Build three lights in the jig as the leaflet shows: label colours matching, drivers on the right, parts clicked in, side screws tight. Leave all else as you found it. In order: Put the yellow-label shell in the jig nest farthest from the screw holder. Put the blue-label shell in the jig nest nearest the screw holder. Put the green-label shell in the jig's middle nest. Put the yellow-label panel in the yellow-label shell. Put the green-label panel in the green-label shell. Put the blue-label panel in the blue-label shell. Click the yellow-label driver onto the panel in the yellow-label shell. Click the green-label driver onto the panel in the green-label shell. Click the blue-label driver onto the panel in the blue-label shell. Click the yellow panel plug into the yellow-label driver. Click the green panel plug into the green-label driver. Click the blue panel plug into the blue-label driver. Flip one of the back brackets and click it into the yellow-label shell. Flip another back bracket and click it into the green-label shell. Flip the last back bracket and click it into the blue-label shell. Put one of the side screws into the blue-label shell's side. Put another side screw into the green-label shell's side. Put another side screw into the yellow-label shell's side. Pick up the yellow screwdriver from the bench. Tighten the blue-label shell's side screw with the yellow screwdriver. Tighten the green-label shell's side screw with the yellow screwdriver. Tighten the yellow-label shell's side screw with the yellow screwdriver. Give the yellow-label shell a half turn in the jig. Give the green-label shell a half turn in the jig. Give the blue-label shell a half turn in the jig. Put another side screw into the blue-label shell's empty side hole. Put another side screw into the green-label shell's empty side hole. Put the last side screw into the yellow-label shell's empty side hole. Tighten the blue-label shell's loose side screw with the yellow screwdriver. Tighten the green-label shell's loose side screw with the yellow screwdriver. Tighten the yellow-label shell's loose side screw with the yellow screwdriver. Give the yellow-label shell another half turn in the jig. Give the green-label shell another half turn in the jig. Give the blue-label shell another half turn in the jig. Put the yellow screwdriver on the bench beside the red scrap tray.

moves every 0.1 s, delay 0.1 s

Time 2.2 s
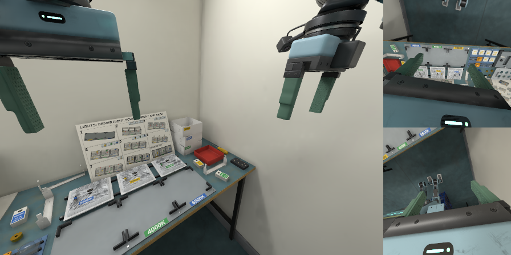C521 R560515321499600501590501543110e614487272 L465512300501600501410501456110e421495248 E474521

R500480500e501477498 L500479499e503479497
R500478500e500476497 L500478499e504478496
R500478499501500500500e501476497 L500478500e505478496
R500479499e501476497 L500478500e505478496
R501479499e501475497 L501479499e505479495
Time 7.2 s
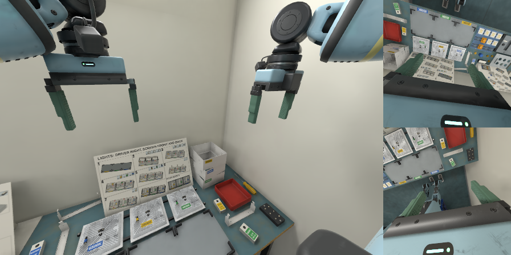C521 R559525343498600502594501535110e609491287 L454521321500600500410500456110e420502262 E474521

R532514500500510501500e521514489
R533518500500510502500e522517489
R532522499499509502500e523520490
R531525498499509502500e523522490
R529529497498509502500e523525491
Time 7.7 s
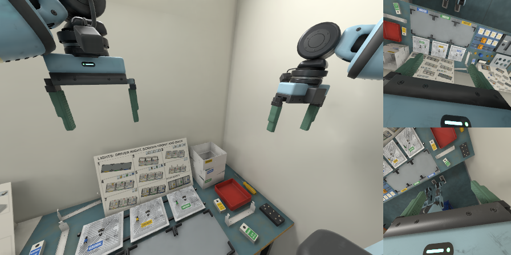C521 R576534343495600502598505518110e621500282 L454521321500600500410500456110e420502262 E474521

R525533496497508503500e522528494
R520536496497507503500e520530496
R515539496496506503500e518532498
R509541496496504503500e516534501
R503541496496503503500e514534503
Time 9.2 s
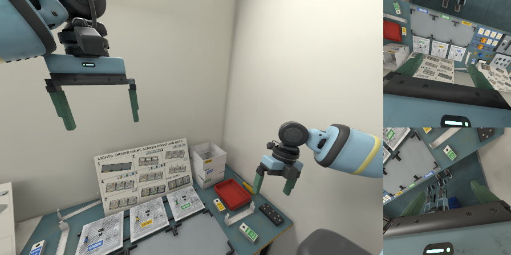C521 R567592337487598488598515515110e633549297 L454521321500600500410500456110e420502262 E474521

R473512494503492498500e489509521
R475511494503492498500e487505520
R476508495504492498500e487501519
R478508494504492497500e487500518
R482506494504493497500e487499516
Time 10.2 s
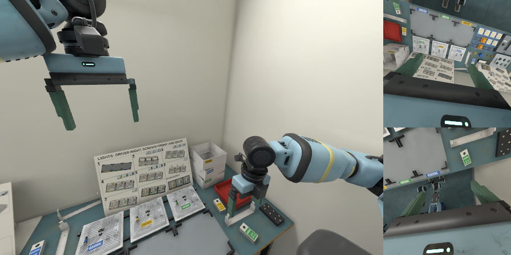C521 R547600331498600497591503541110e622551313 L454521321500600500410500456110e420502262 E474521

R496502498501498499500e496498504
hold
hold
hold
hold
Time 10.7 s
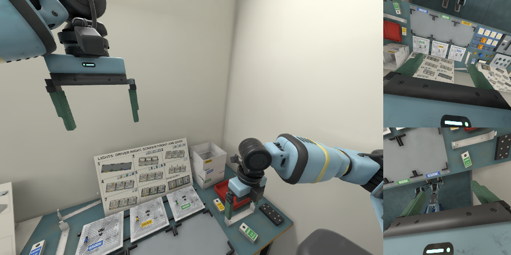C521 R545601331500600500590500543110e620550315 L454521321500600500410500456110e420502262 E474521

hold
hold
L500501500501499499500
L500503501501497497500
L500505502502496496500e491500496
L501506502502495494500e489498493
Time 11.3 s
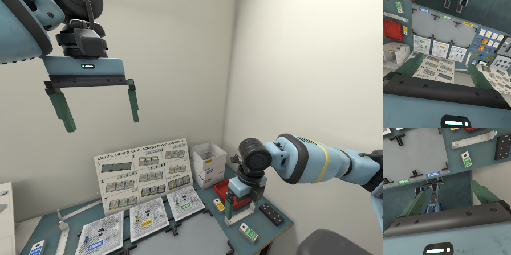C521 R545601331500600500590500543110e620550315 L454522322503600501412503453110e419502262 E474521

L501508501502493492500e486497491
L502510501502490491500e483499489
L501511500502488489500e479500487
L501514499501487486500e475502485
L502516497499484483500e474502484
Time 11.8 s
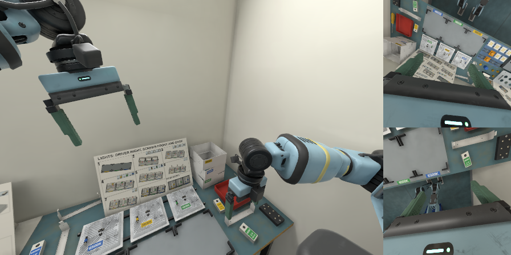C521 R545601331500600500590501543110e620550314 L455528322521597508425521437110e408502255 E474521

L503516495497482481500e474501480
L502516494496480480500e473503479
L502515493494477478500e471505475
L501517492491474475500e471507475
L499516491488472473500e472507472
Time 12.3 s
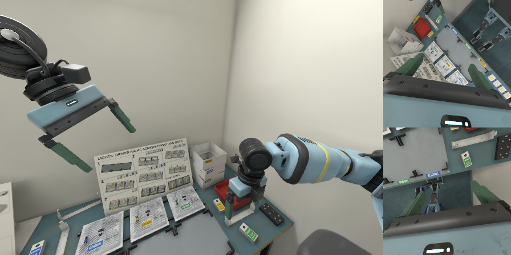C521 R545601331499600500590501543110e620550314 L456536319550586514463536414110e396503246 E474521

L497514492486471472500e472511472
L495512492484469471500e472513469
L491515493481468470500e474515470
L488513494480467470500e477513467
L486514494479467470500e479515468
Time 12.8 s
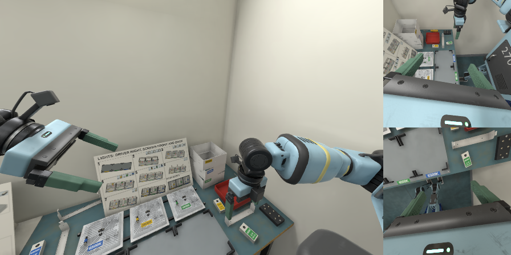C521 R545600330500600500590501543110e620550314 L453545314578553534538503408110e379510226 E474521

L483515494478468470500e481516468
L481518494477469470500e483518470
L480519493477470472500e486517471
L479524492477472474500e487518472
L480523491479474476500e490516474
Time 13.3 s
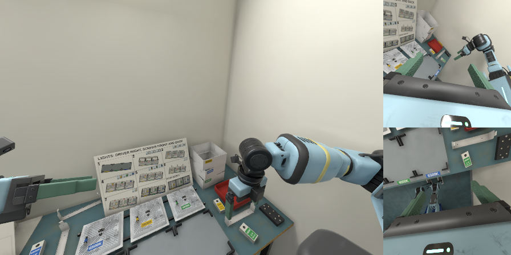C521 R545601330500600500590501543110e620550314 L443555310573531561565441453110e371519209 E474521

L483523489480476478500
L486524488481479480500
L488523488483482483500
L490520489485485486500
L493516490488488489500
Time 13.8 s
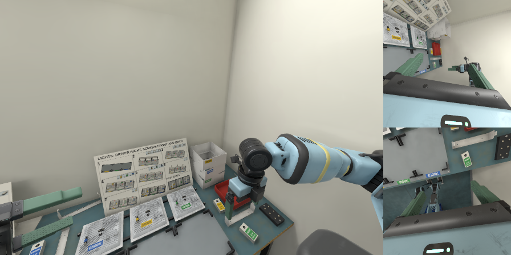C521 R545601331500600500590501543110e620550314 L435567304557531576547412501110e368527199 E474521

L495513492491491492500
L497509495494495495500
L499504498497498497500
hold
hold
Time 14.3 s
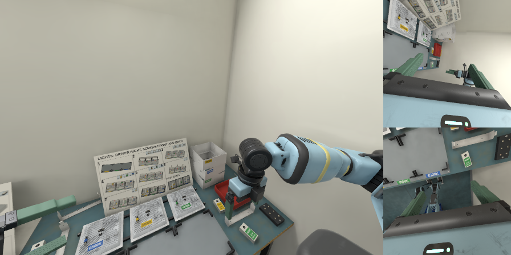C521 R545601331500600500590500543110e620550314 L434571302553533578537408513110e367529196 E474521

L500500500
L499500500500499500500
L496500503498496497500
L492501506496492494500
L488501509493488491500
L483502510490483487500
L478504511488479484500
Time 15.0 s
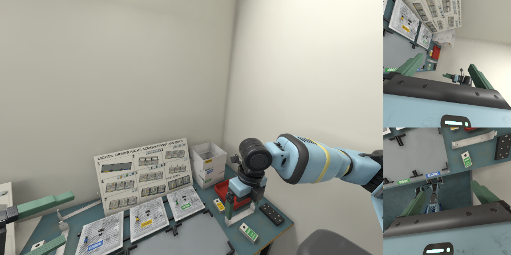C521 R545601331500600500590500543110e620550314 L430571304547534582528407523110e367530196 E474521

L474508510486476480500
L471511507484473478500e497512499
L468515503482470476500e498513500
L467519497480467475500e498514500
L467522491479466474500e498511497
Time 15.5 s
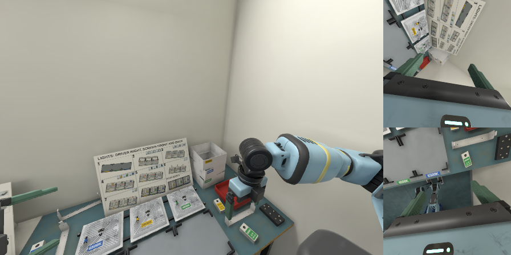C521 R545600330500600500590500543110e620550314 L414577308518547586467420550110e365537196 E474521

L469526484478465474500e498512497
L472527477477463474500e498512497
L476529469476463476500e498513496
L481527463477464478500e499511494
L486524459477466480500e500510495
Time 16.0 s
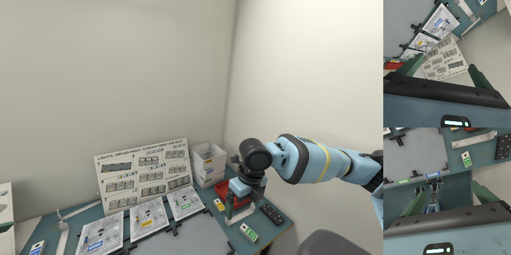C521 R545601330500600500590500543110e620550314 L400590297496574567413465534110e364542194 E474521

L491520457477468483500e500509496
L495516456477470486500e500508497
L497511458478473489500e499506495
L499507461480477491500e500506497
L500504465483481493500e500506495
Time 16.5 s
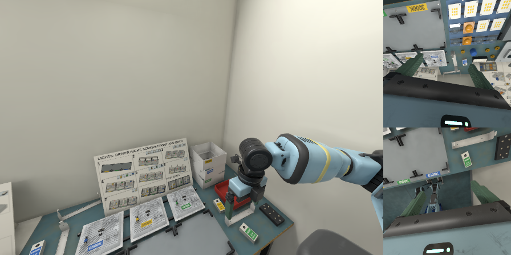C521 R545600331500600500590500543110e620550314 L396600274494596527401499483110e364547191 E474521

L501501471486485495500e500505496
L501500477488488496500
L501499484491492498500
L501500491495496499500
L500500496
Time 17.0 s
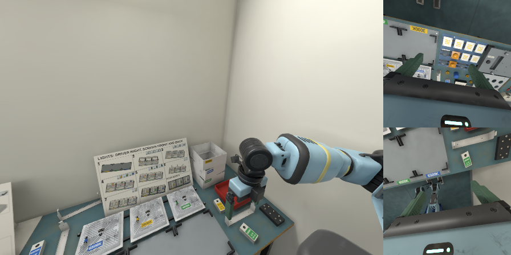C521 R545600330500600500590500543110e620550314 L396601259500600502410500457110e365549189 E474521

hold
L500500500500500500500
hold
E501501
E514516
E536543
E558568
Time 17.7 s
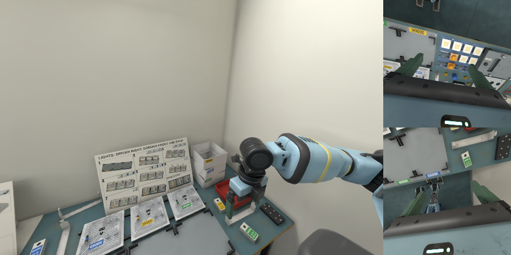C523 R548600329500600500591500541110e622549311 L397600261500600500409500459110e363549192 E476523

E566578
E554563
hold
hold
hold
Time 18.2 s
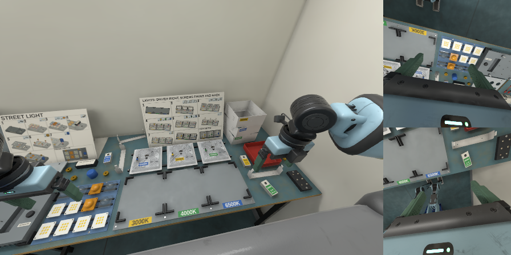C541 R572594317500600500599500516110e639544280 L409595291500600500401500484110e358543233 E491541

hold
hold
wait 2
B500500505
B501501518
B503503536
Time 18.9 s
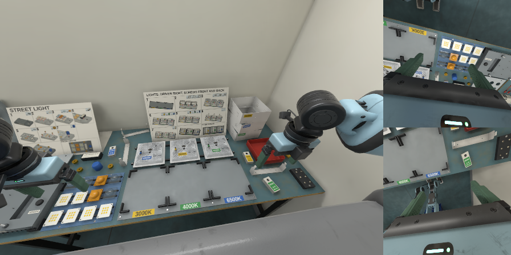C542 R573594316500600500599500514110e640544278 L409595292500600500401500486110e358543235 E492542

B505504551
B505504560
B505504560
B504503553
B503502539
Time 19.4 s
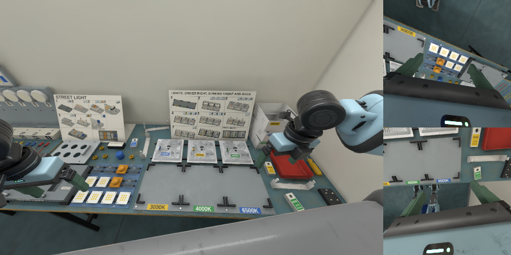C542 R573594316500600500599500514110e639544280 L409595292500600500401500486110e358543233 E492542

B501501521
hold
hold
hold
hold
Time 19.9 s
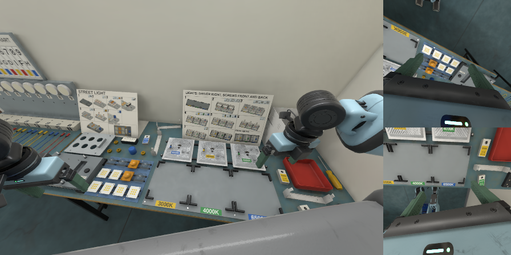C542 R573594316500600500599500514110e640544278 L409595292500600500401500486110e358543235 E492542

hold
R508501505500494500460
R517501509500489500460
R523501512500485500460
R526502515500482500460
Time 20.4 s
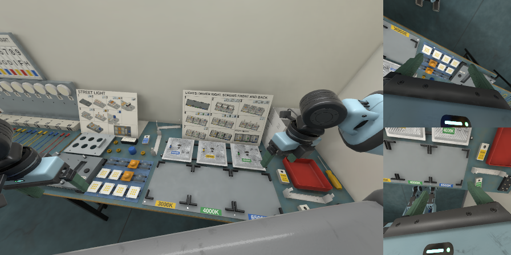C542 R576594318499600500598501522088e641544276 L409595292500600500401500486110e358543235 E492542

R527502516500482500471
R527502515500482500500
R527502515501481499500
R527502515501481499500
R527501516500482500500
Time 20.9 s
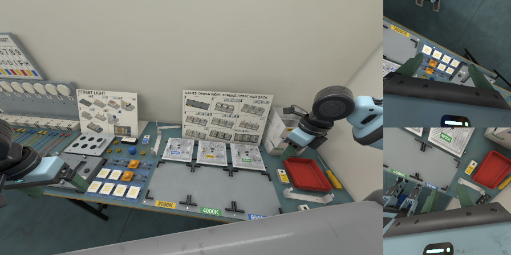C542 R592596327500600500582500557044e644545269 L409595292500600500401500486110e358543235 E492542

R527501516500482500500
R527502515501481499500
R527502515501481499500
R527502515500482500500
R527502516500482500500
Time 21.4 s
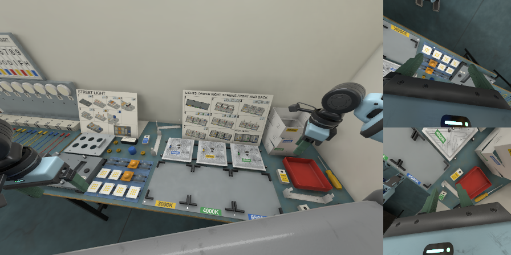C542 R605597335500600500561500579044e644545268 L409595292500600500401500486110e358543235 E492542

R527502516500481500500
R527502516501481499500
R527502516501482499500
R527502519500482500500
R528502529500484500500e492497520
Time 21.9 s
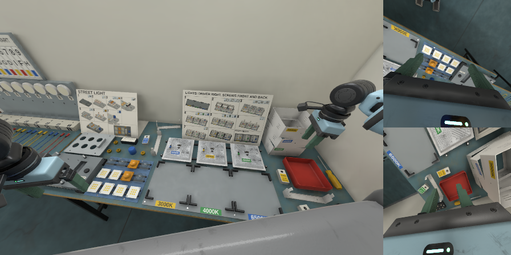C542 R622598344500600500527500596044e643546271 L409595292500600500401500486110e358543236 E492542

R529502539501487500500
R525500546501492499500
R520501546500496499500
R515501541
R511501533
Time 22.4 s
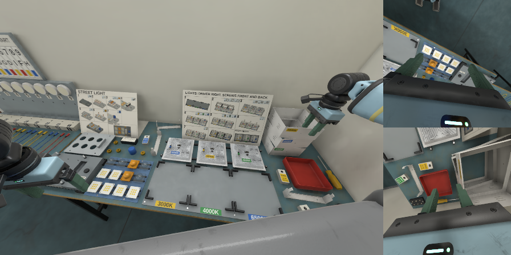C542 R634598363500600499510501599044e635545287 L409594292500600500401500486110e358543235 E492542

R506500519
hold
hold
hold
hold
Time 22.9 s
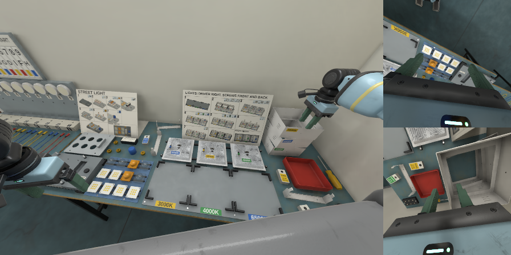C542 R638598372500600500510500599044e627545296 L409594292500600500401500486110e358543235 E492542

R505508498500501500476
R509515495
R507518495
R503518498
R500518500
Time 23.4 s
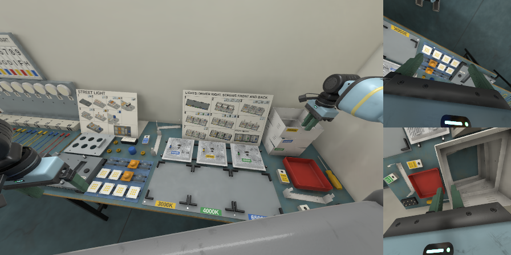C542 R640603371500600500511500599020e628547295 L409595292500600500401500486110e358543235 E492542

R499516501
R499509500
R500503500
hold
R500500500500501500480
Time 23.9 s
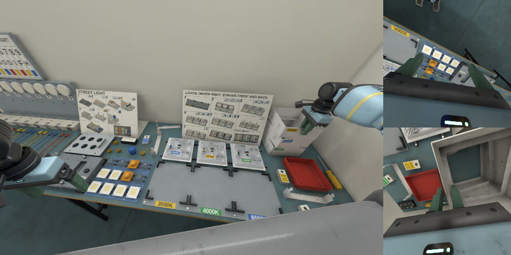C542 R640610371500600500511500599020e628550295 L409595292500600500401500486110e358543235 E492542

hold
hold
hold
hold
hold
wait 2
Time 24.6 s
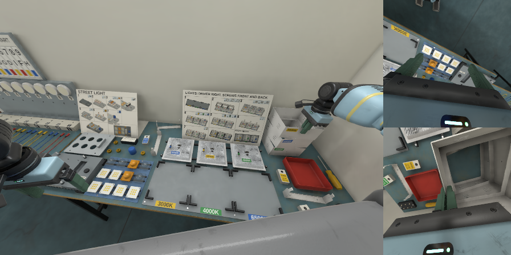C542 R640610371500600500512500599003e628550295 L409595292500600500401500486110e358543235 E492542

R501500500
hold
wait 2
R497489491
R494480481
R489482469
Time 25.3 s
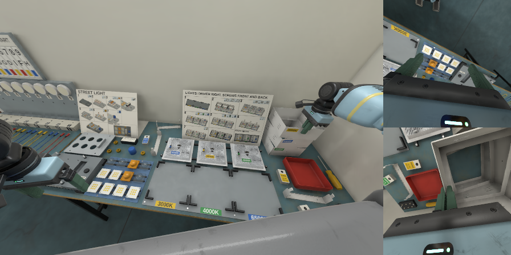C542 R640608369500600499512501599002e630549293 L409595292500600500401500486110e358543235 E492542

R485491458
R482497452
R480498451
R475500452
R470500455
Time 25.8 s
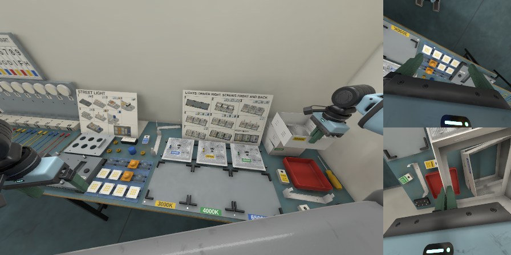C542 R630604345500600500512500599003e644547267 L409594292500600500401500486110e358543235 E492542

R463501462
R457502469
R451504477
R448505484
R446505489
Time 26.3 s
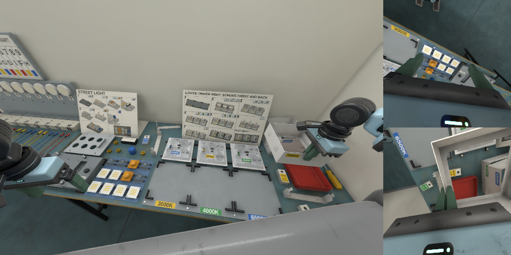C542 R611606328500600499512501599003e646546260 L409595292500600500401500486110e358543235 E492542

R446505492
R446505494
R446505493e486503534
R446505493
R446505494
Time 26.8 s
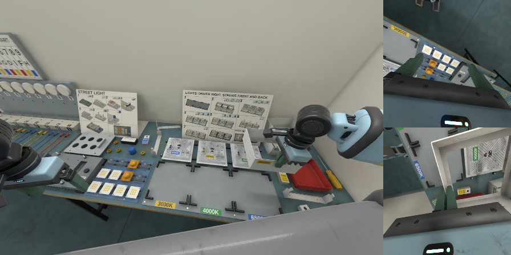C542 R582609323500600499512501599003e641549275 L409595292500600500401500486110e358543235 E492542

R446506493
R446505493
R446505493e466507541
R446505493e462506539
R446504493e459507537
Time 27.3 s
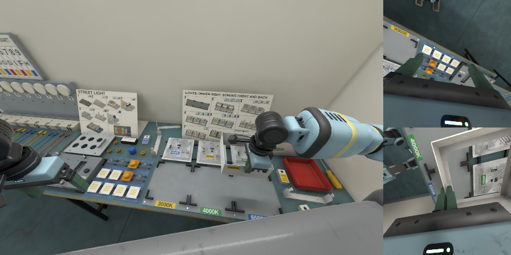C542 R553612320500600499512501599003e626553297 L409595292500600500401500486110e358543235 E492542

R447504493e455508534
R447505493e452509531
R446504493e450508527
R446505492e448508523
R447506493e448508519
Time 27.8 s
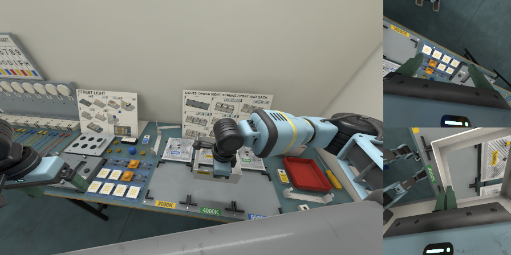C542 R523615316501600499512500599003e600558315 L409595292500600500401500486110e358543236 E492542

R447505493501500501500e447507514
R446505493e446507510
R446504493e446505506
R447505493e447505503
R447505493e447505499
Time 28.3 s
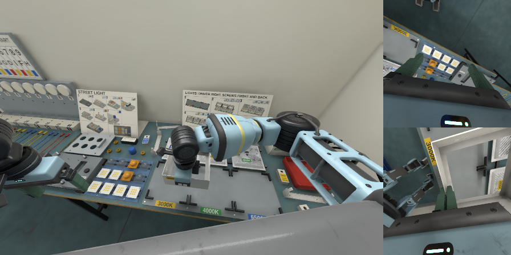C542 R494619312500600500512500599003e571562322 L409595292500600500401500486110e358543236 E492542

R449508493500500500500e449506495
R462521495e463512492
R479538498e480520491
R493542500e493521493
R499535500e498517495
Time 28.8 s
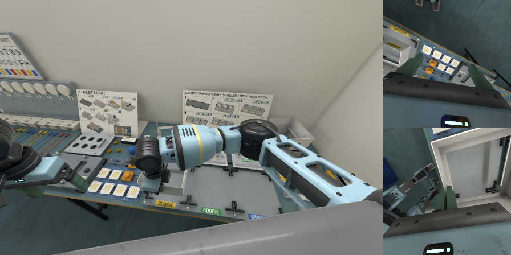C542 R472629309501600499512501599003e548568319 L409595292500600500401500486110e358543236 E492542

R501520501e501509497
R501507501
hold
R501500500501500500500
hold
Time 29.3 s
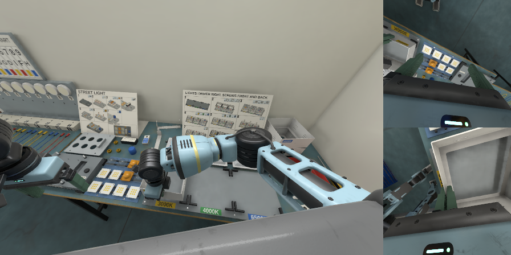C542 R472639309500600499512501599003e547573317 L409595292500600500401500486110e358543235 E492542

hold
R505505501503500500500
R510511503504500500500
R509512503
R504511501
